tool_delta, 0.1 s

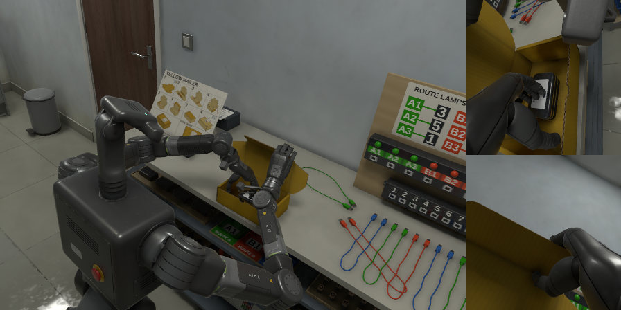R 231 720 1135, 39 16 91, 8 -99 14, 25, tips 16 30 123, 21 70 125, 4 70 125, -12 69 122, -28 71 110. L 87 887 1108, -12 99 1, -99 -12 5, 70, tips 15 -4 124, 21 -90 125, 4 -89 125, -13 -90 122, -28 -92 108. Base. Camera 1805, 4 54 84, 100 -7 0

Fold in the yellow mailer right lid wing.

R498495498480500500489t500507498i500493498m500497499r499497500l500497500 L500501507497500500501t500500500i500501500m500499501r500501500 B500500500
